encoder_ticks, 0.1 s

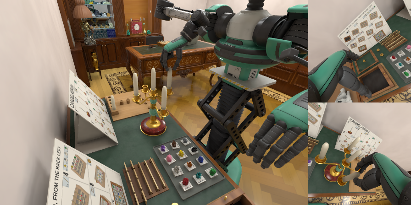R joints 108 33 -95 128 68 -102 112, 383 -55 334, 1 -4 -100, 94 -35 3, 19, tips 15 29 124, 24 63 126, 7 63 126, -10 43 56, -22 41 51. L joints 120 107 -109 123 76 -66 18, 395 430 314, 0 1 -100, -100 0 0, 96, tips 15 12 123, 21 -106 124, 4 -106 125, -13 -107 122, -28 -104 102. Torso joints 342. Base. Camera 734 544 579, -34 -77 -53, -91 41 0
3276,2420,962,3509,2818,889,3325,19,15,29,124,24,63,126,7,63,126,-10,43,56,-22,41,51,3416,3267,808,3446,2915,1300,2253,96,15,12,123,21,-106,124,4,-106,125,-13,-107,122,-28,-104,102,342,0,0,2048

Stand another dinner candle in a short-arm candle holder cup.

3334,2453,951,3483,2857,921,3266,34,15,21,124,24,72,126,7,72,125,-10,42,59,-22,41,53,3416,3265,808,3446,2915,1299,2255,96,15,12,123,21,-106,124,4,-106,125,-13,-107,122,-28,-104,102,342,0,0,2048
